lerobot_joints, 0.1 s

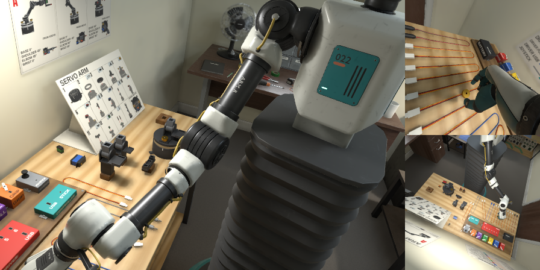R joints 25 9 48 -13 -42 36, 557 -364 43, 0 1 -100, 86 -50 -1, 26, tips 15 19 124, 15 75 126, 6 44 74, -10 40 66, -21 39 59. Torso joints 450. Base. Camera 745 5 758, -77 -34 -55, -50 85 17
{"j1.pos": 25.4, "j2.pos": 8.8, "j3.pos": 48.3, "j4.pos": -13.2, "j5.pos": -41.7, "j6.pos": 36.1, "grip.pos": 27, "thumb_x.pos": 14.6, "thumb_y.pos": 18.6, "thumb_z.pos": 124.3, "index_x.pos": 15.4, "index_y.pos": 75.3, "index_z.pos": 125.6, "middle_x.pos": 6.1, "middle_y.pos": 43.6, "middle_z.pos": 74.4, "ring_x.pos": -9.7, "ring_y.pos": 40.2, "ring_z.pos": 65.8, "little_x.pos": -21.0, "little_y.pos": 39.3, "little_z.pos": 59.4, "t1.pos": 450.4, "forward.pos": 0.0, "left.pos": 0.0, "turn_left.pos": 0.0}

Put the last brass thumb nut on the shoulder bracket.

{"j1.pos": 27.2, "j2.pos": 8.5, "j3.pos": 41.2, "j4.pos": -15.7, "j5.pos": -36.4, "j6.pos": 37.8, "grip.pos": 27, "thumb_x.pos": 14.8, "thumb_y.pos": 19.1, "thumb_z.pos": 124.3, "index_x.pos": 15.3, "index_y.pos": 75.3, "index_z.pos": 125.6, "middle_x.pos": 6.1, "middle_y.pos": 43.6, "middle_z.pos": 74.5, "ring_x.pos": -9.8, "ring_y.pos": 40.6, "ring_z.pos": 65.6, "little_x.pos": -20.7, "little_y.pos": 39.3, "little_z.pos": 59.5, "t1.pos": 450.4, "forward.pos": 0.1, "left.pos": 0.1, "turn_left.pos": 0.0}
